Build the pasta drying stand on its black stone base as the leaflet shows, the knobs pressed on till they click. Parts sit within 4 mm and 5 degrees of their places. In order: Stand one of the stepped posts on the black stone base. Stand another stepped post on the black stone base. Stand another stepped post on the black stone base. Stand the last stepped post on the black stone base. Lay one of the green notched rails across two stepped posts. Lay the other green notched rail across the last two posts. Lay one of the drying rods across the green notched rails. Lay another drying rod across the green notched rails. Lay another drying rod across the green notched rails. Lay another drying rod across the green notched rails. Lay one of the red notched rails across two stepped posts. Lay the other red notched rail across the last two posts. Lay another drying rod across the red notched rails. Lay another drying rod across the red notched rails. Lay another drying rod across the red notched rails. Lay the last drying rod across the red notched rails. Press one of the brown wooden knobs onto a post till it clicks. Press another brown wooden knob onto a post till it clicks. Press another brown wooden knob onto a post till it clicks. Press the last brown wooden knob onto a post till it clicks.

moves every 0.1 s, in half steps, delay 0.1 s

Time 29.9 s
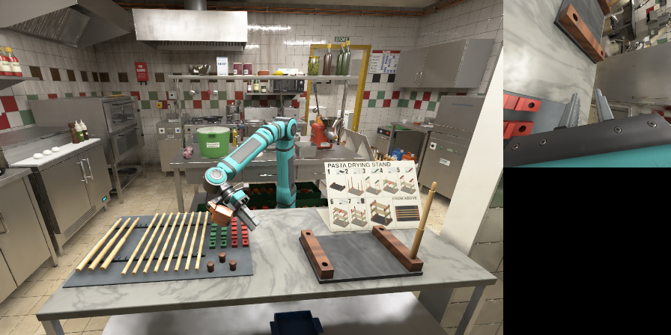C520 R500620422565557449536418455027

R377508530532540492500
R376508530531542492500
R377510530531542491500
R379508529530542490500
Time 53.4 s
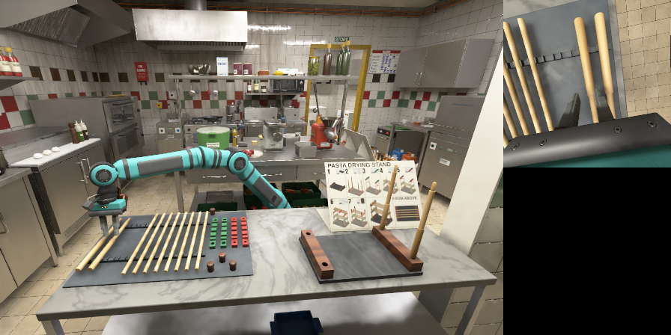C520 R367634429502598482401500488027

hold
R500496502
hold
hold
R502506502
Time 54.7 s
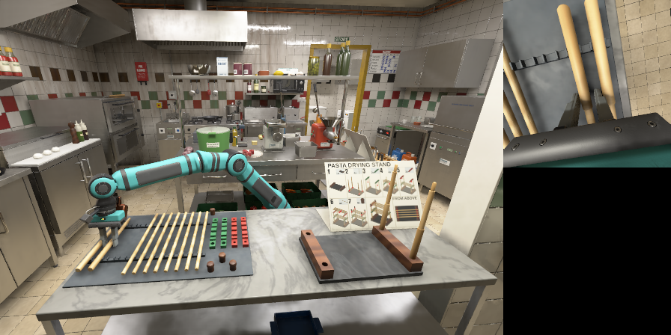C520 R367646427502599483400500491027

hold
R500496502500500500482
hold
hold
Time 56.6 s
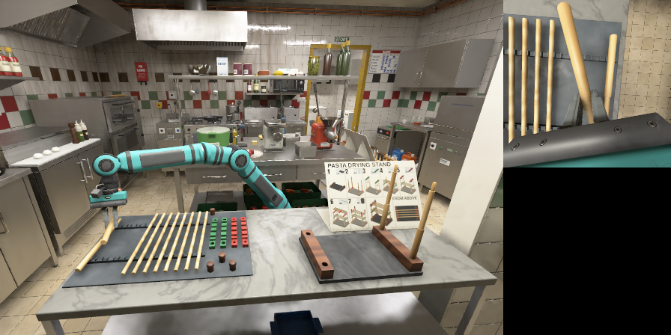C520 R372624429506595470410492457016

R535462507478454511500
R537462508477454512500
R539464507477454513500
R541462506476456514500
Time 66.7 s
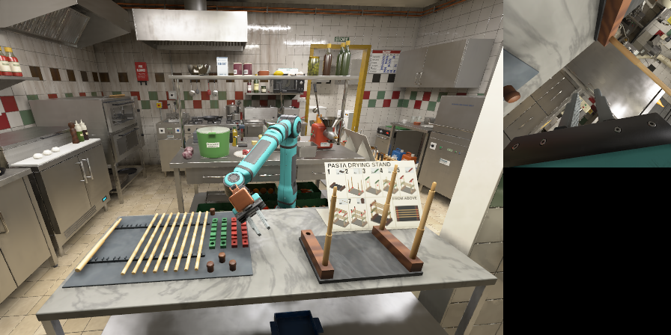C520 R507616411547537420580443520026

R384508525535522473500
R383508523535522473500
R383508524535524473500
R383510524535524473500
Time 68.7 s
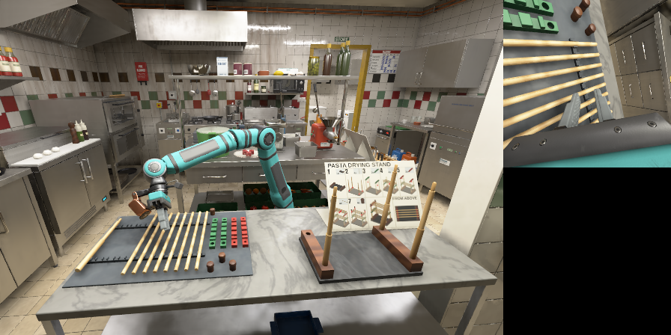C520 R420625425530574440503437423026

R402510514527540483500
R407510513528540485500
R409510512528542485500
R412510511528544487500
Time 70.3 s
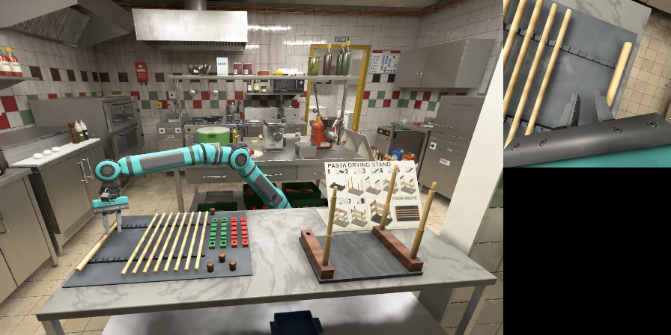C520 R369632429508595469417489446026

R453506500518550494500
R456506498516550495500
R461504499515548496500
R466504501515544495500
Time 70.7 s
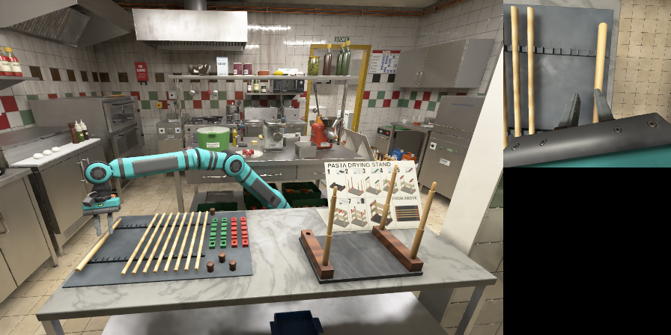C520 R361633428504597476405497470026

R473502501511536497500
R482502500509526498500
R490498500504516499500
hold
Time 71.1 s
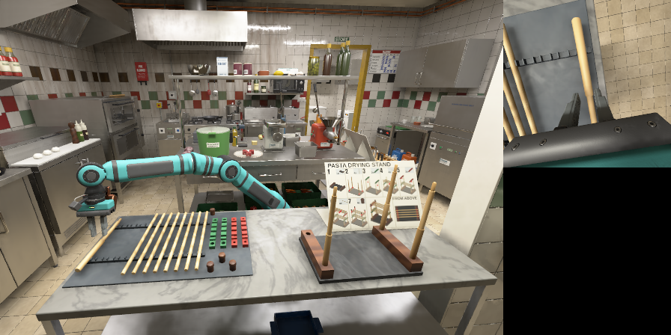C520 R357634428502598481401500487026

hold
hold
hold
R502506502
R502520500
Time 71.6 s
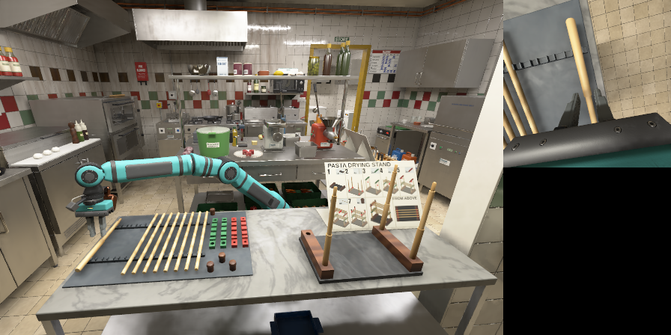C520 R357634428502598482400500491026

R502540496
R503554494
R503554494
R502544496
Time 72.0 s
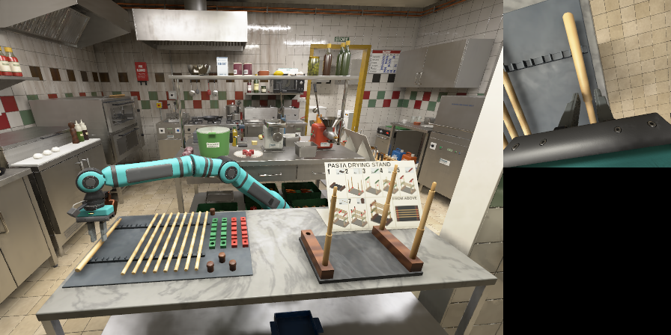C520 R357642426502598482400500490026

R502526498
hold
hold
hold
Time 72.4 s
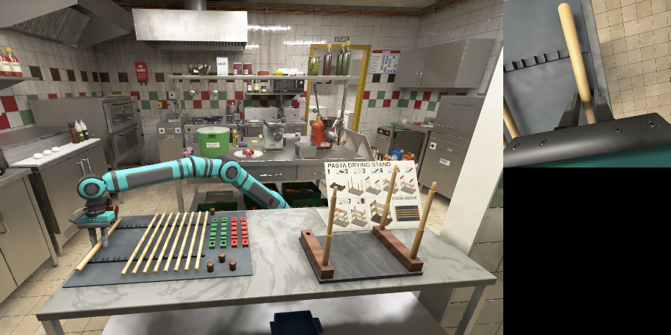C520 R357645426502598482400500490026

R500496502500500500483
hold
hold
hold
hold
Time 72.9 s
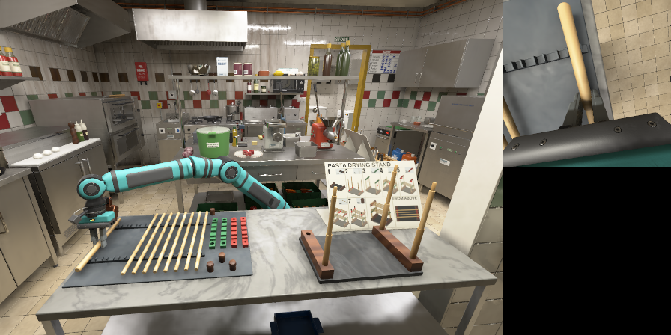C520 R357645426502598482400500490017

hold
R500482504
R500466504
R502436504500498502500
R505412507498494502500
R515404514494482503500
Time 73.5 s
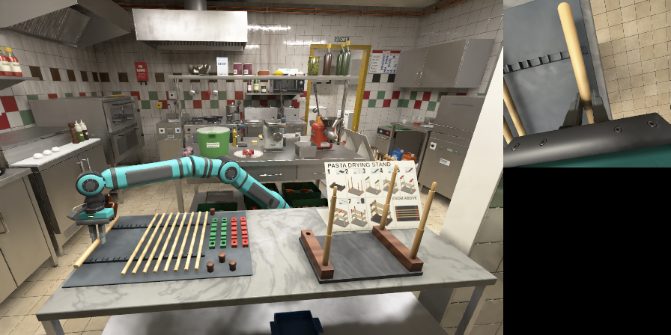C520 R357640426502598482400500490017

R522408520487468505500
R531420526483458506500
R536432526482452509500
R542440524481452510500
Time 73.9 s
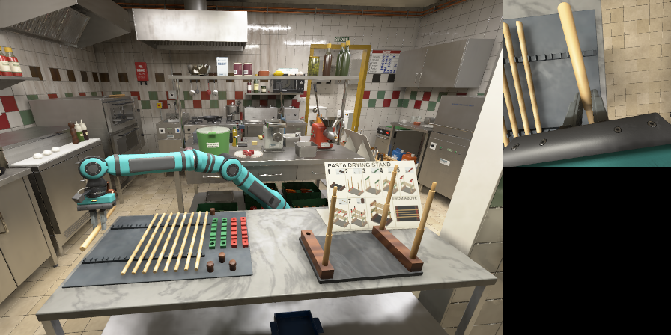C520 R361626429503597476404496471017

R543444523482452511500
R547448524481452510500
R548452524480452511500
R551454523480452512500
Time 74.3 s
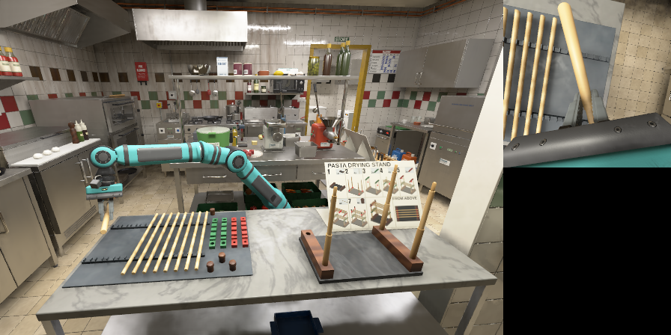C520 R367618432505594467416487448017

R555456522480452514500
R559458520480454515500
R563460517480454515500
R564462515478454515500
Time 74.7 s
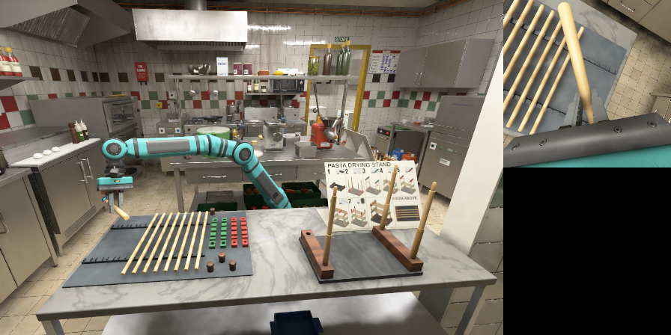C520 R376612435507591459432474431017

R568464515479454515500
R570466514477454517500
R574466512478456517500
R579468510478456517500
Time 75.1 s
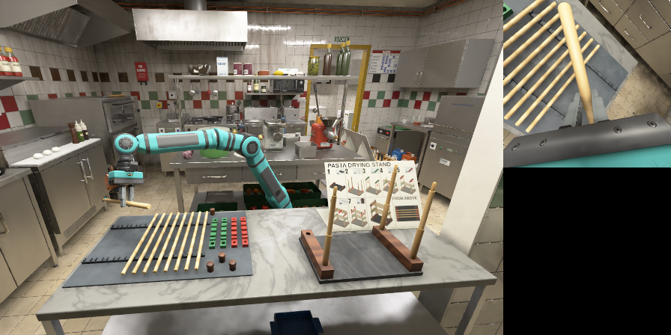C520 R387607437511586451454461420017

R582472510479456519500
R585474509479456520500
R588474509476458521500
R591476507475458521500
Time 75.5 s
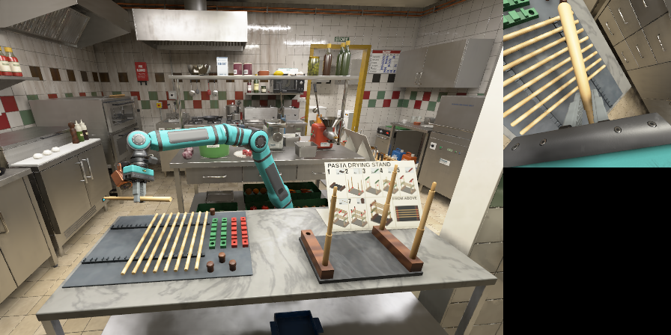C520 R399603438514582444478448418017

R593478506475458521500
R595478506476460521500
R597480503474460521500
R600482502475460523500
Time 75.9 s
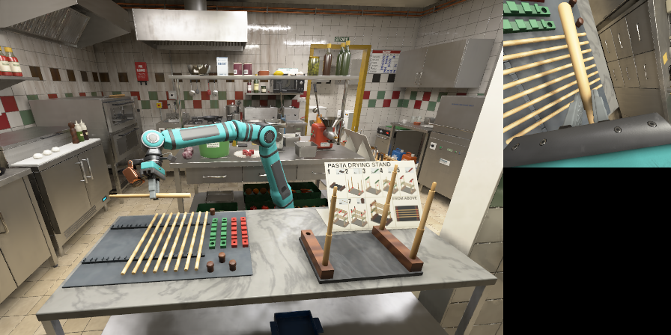C520 R414600438518576437503436423017

R602482501473460523500
R604482502473462525500
R608484500472464525500
R611486501471464525500
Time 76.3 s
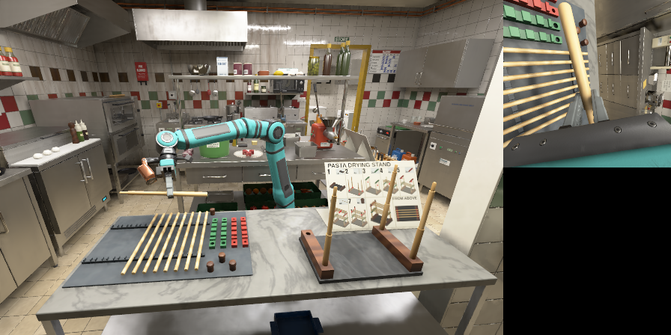C520 R428598438522570432524428434017

R613486499472464525500
R614486500471464525500
R615488498470466526500
R618488497468468528500
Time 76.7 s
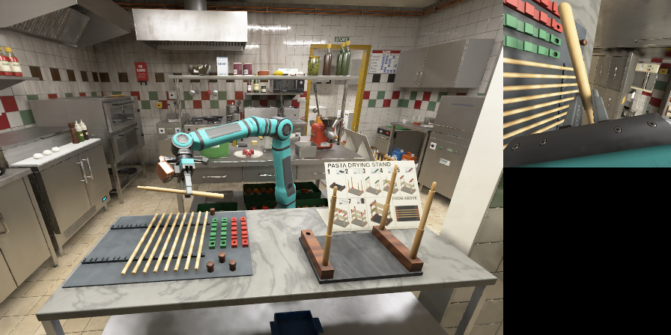C520 R447597437527562426547425455017

R619490497468468528500
R622490497469468529500
R622490496468470529500
R624490496468472531500
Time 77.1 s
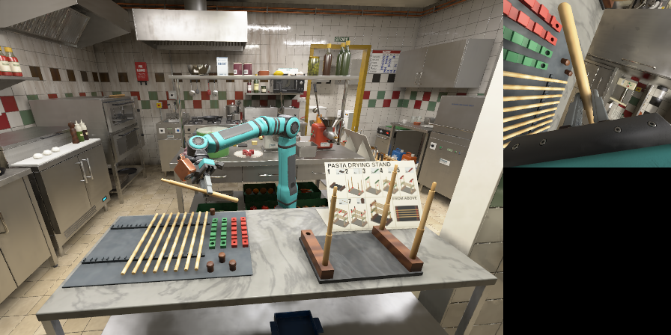C520 R463596436531554422563427474017

R626492495467472531500
R627492496467474531500
R629494495466474530500
R630494495466476531500
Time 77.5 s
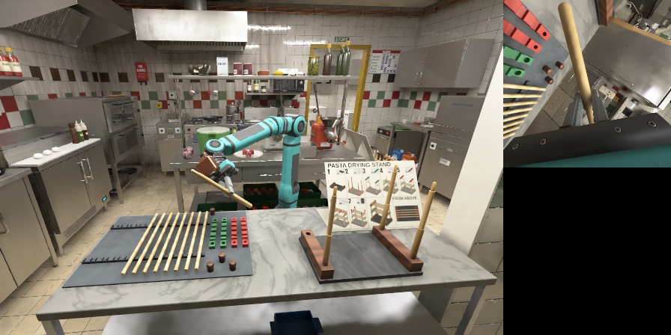C520 R485595435535545417578438499017

R632494494466476530500
R632494495466478532500
R635494495466478530500
R635496494466480531500
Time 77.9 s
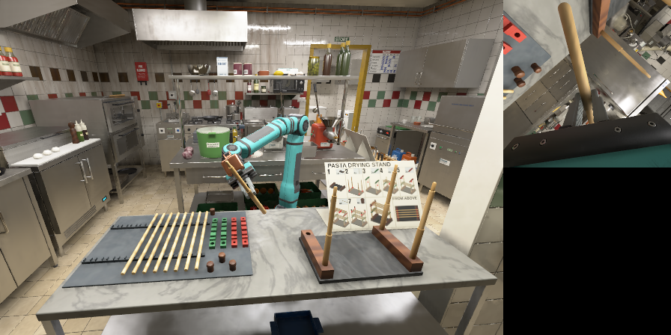C520 R503594433537537415586451517017

R637498493466482532500
R638498493467484531500
R640498493468486530500
R644500494469486530500
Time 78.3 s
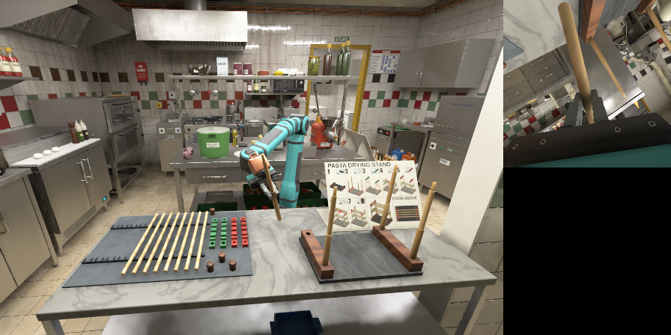C520 R524594432540528413590471532017

R641502493470488529500
R637502492472488528500
R627502493475490524500
R601502494481492518500
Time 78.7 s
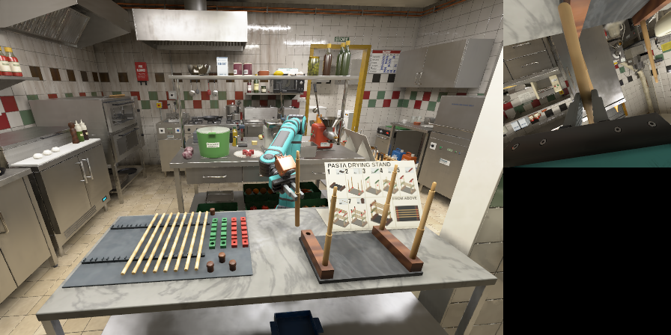C520 R548595430542520412591493542017

R572500498486496511500
R540500499492498507500
hold
hold
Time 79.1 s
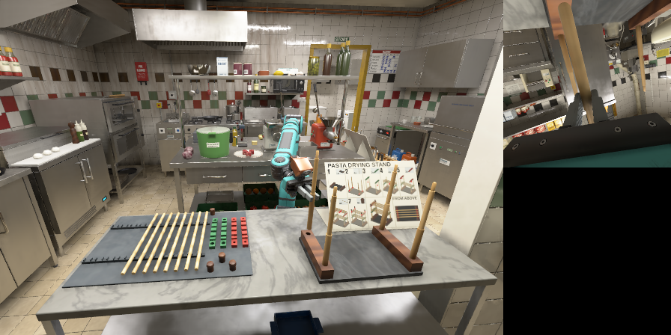C520 R557595429543517411590501543017

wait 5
R497498501
hold
hold
hold
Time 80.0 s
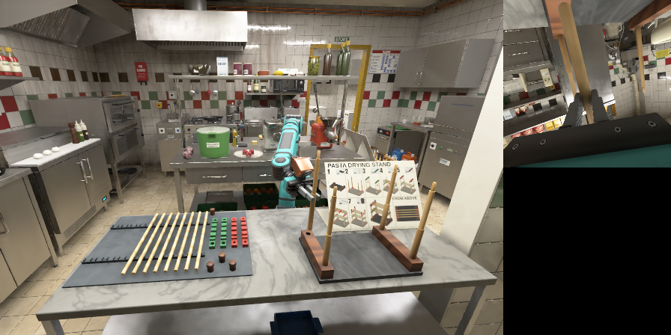C520 R557596429543517411590501544017

hold
R498506508501498498500
R496514513
R495524515
R495526511499500497500
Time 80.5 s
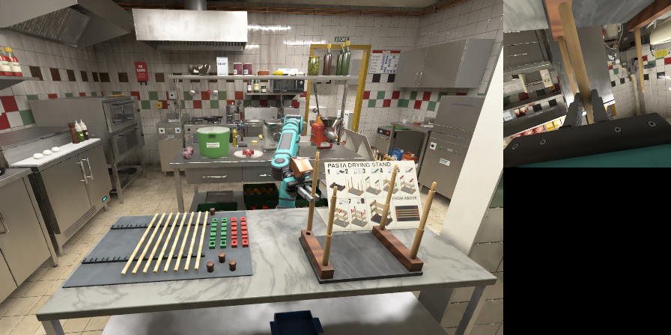C520 R557597430544517412590500544017

R496526507
R498522504
R498520504500500500500
R499518502
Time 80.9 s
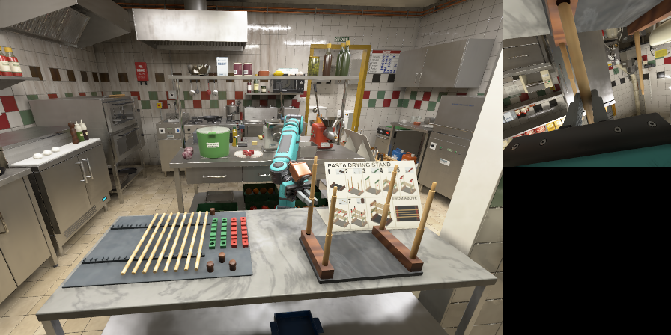C520 R557601431544516412590500544017

R499524502
R499530502
R501536503
R501538503
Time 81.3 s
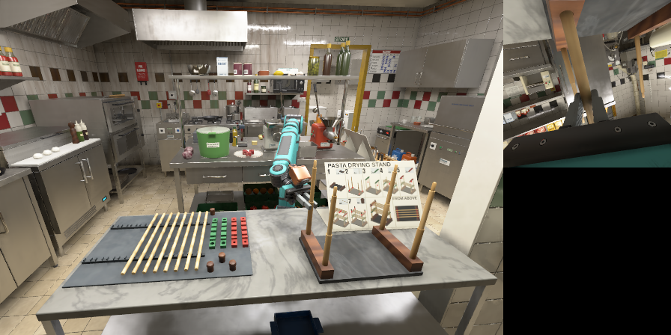C520 R557606431544516412590500544017

R501534503
R499526502
R499516502
hold
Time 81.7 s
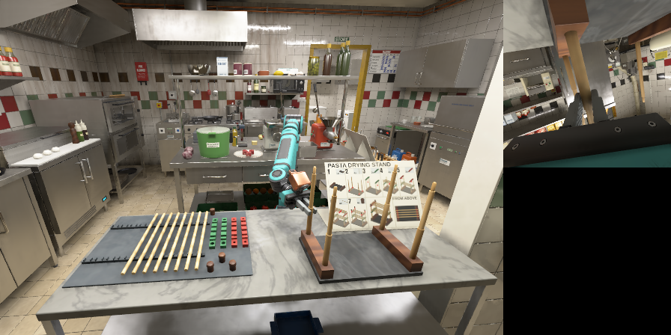C520 R557611431544516412590500544017

hold
hold
R499502502502500501510
hold
R499500502
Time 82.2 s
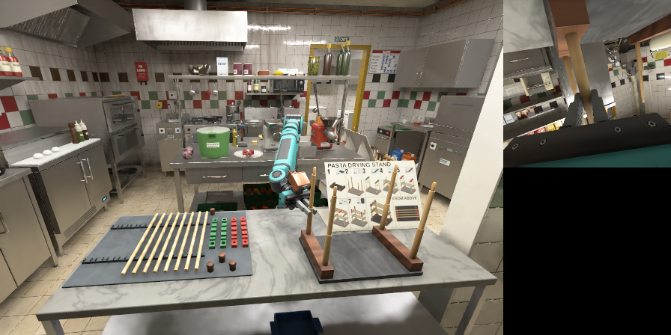C520 R557611431544517412590500544027

hold
hold
hold
hold
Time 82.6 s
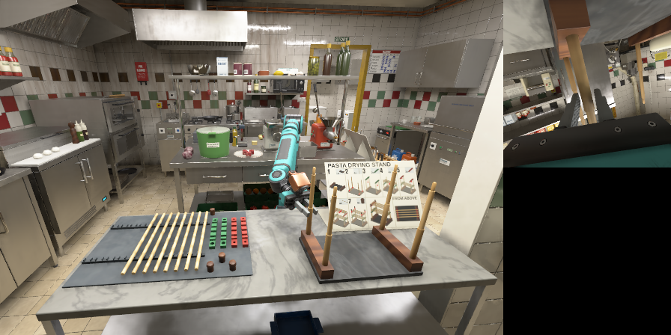C520 R557611431544517412590500544027

R493498514
R487498527
R476498548501498503500
R469500563502496505500
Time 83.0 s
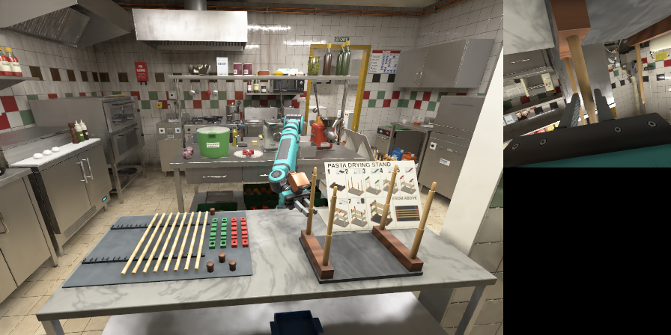C520 R556611432544517412590500544027

R467504562507490512500
R466510554511486519495
R467512542514480525500
R466516536516478529500
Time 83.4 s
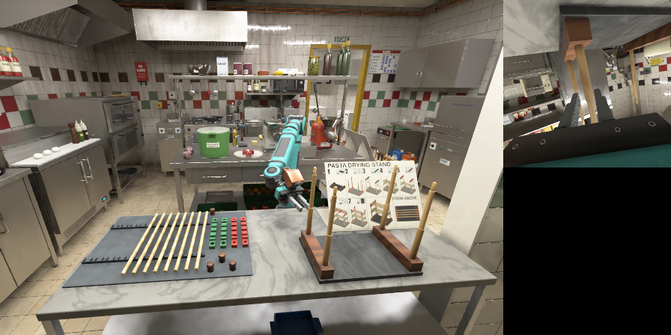C520 R551612441546521414588503548026

R465518533519476532500
R464518532519474533500
R461518532520474535500
R460518530521472535500
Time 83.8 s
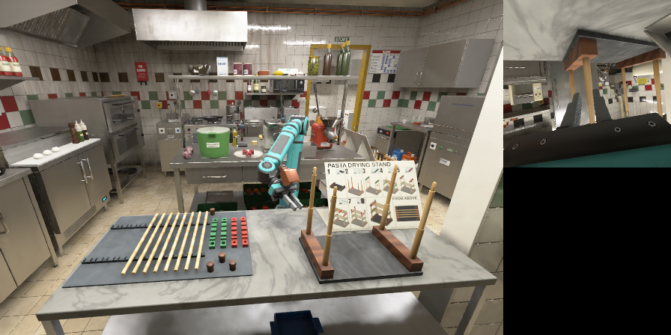C520 R546615446552536422580512559022

R456518529521472538500
R455520527521472537500
R451520525522472538500
R450520525521472537500
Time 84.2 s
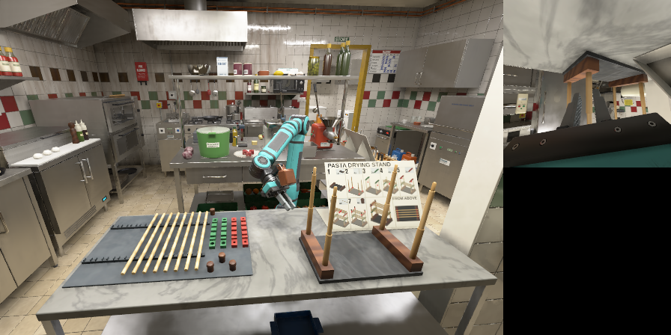C520 R540618450553554435567519572022

R444518524521472537500
R441520522521472537500
R435518518522470538500
R431518517521470538500
